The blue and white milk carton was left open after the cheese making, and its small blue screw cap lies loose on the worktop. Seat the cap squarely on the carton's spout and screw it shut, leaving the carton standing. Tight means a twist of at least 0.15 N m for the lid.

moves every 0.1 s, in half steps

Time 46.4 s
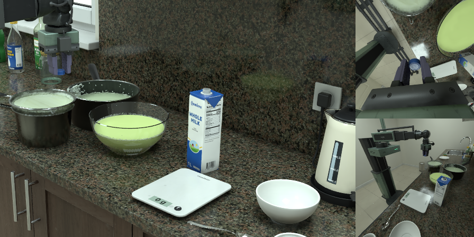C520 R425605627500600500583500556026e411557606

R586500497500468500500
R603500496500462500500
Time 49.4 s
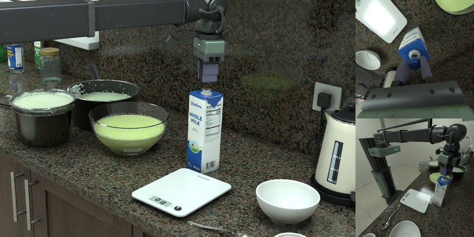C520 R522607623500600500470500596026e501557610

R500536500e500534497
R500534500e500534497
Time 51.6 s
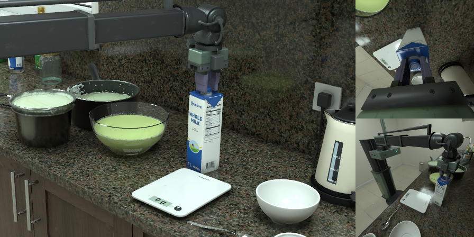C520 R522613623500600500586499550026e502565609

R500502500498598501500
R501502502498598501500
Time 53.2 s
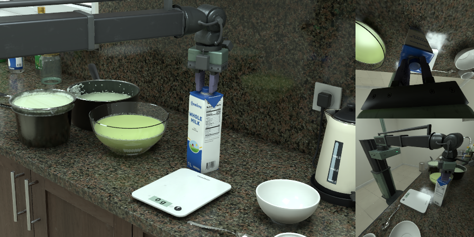C520 R522613623501600500589499455026e502565610

R500504500498560501500
R501504502500580503500
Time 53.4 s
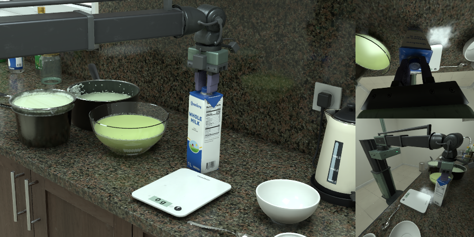C520 R522613623501600500575499433026e501565610

R501504502501590502500
R501504502498592501500
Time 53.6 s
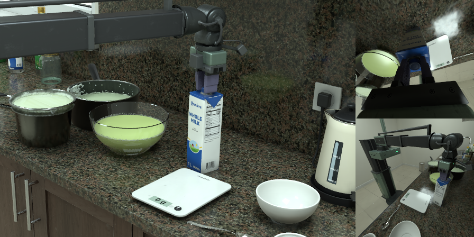C520 R522613623501600500547500412026e501565609

R501504502498592501500
R501504502501592502500
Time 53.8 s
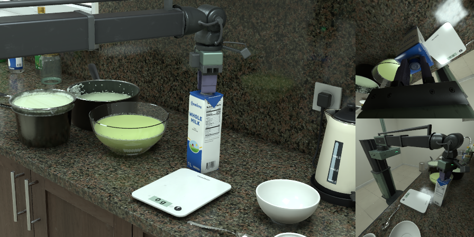C520 R522614623500600500514500401026e502565610

R500504500501592502500
R500502500500592500500
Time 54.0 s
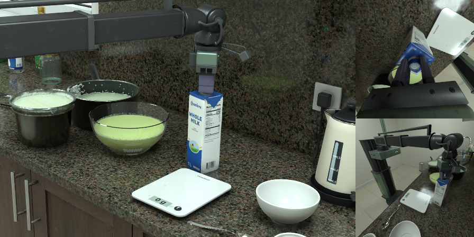C520 R522614623500600500479500402026e502565610

R503502500498592501500
R503502500500586503500
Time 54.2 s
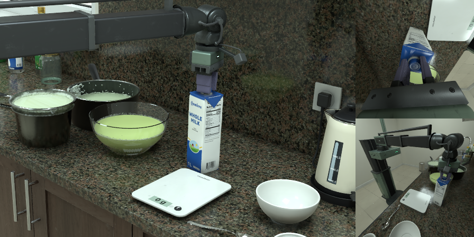C520 R522614623500600500447500415026e502565610

R500502500500552500500
R500502500500518500500
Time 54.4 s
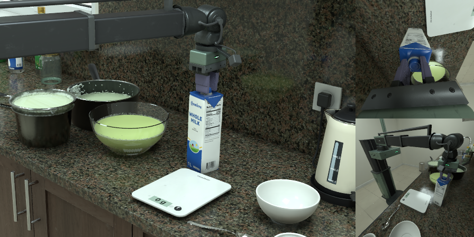C520 R522614623500600500435500424026e501565610

hold
hold
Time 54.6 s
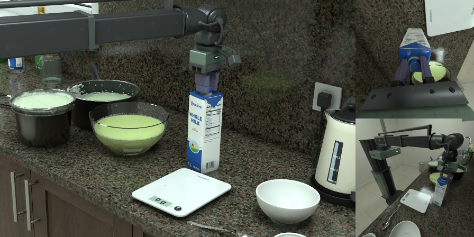C520 R522614623500600500434500424026e502565610

hold
hold
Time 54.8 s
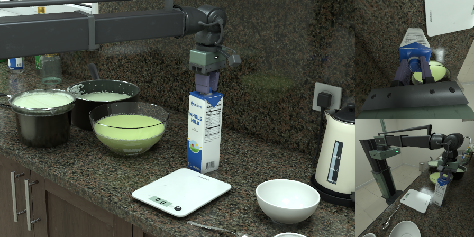C520 R522614623500600500434500424026e502565610

R502504499
hold
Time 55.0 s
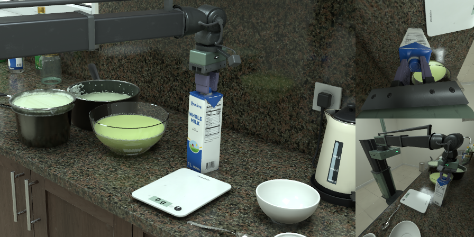C520 R522614623500600500434500424026e502565610

hold
hold
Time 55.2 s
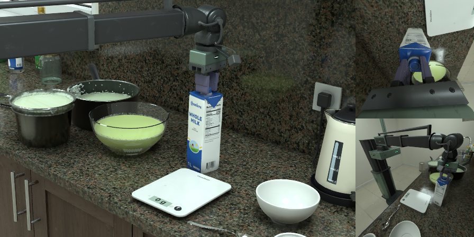C520 R522614623500600500435500424026e502565610

R501504502498516501500
R501504502500534500500
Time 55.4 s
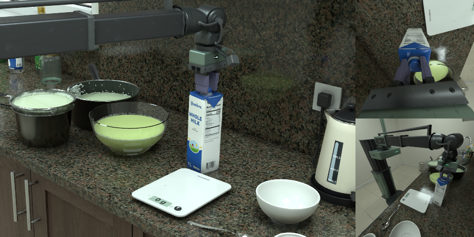C520 R522614623500600500428500430026e502565610

R501504502500554500500
R501504502498566501500
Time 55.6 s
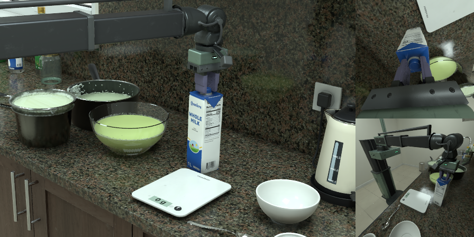C520 R522614623500600500415500448026e502565610

R503504500500546503500
hold
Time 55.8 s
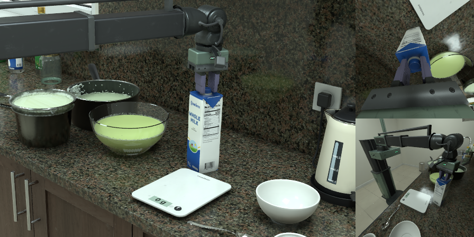C520 R522614623500600500409500460026e502565610

R502504503500504500500
hold
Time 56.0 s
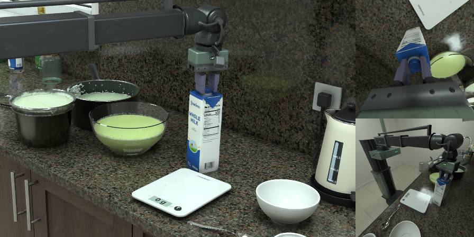C520 R522614623500600500408500460026e502565610

R502504503500504500500
R502504503500516500500
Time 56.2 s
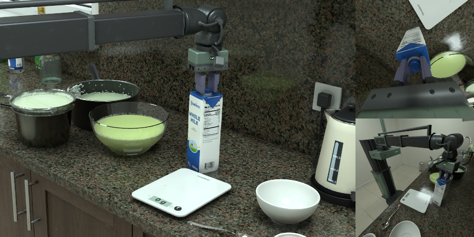C520 R522614623500600500407500462026e502565610

R502504503500530500500
R502504503500538500500
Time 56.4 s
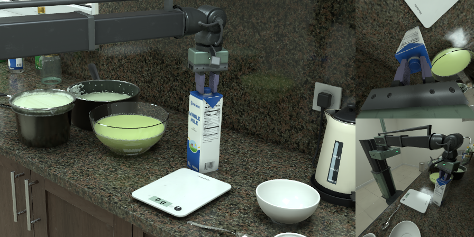C520 R522614623500600500403500474026e502565610

R502504503500538500500
R501504502500524500500
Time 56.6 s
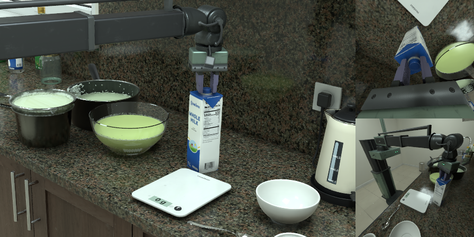C520 R522614623500600500401500486027e502566610

hold
hold
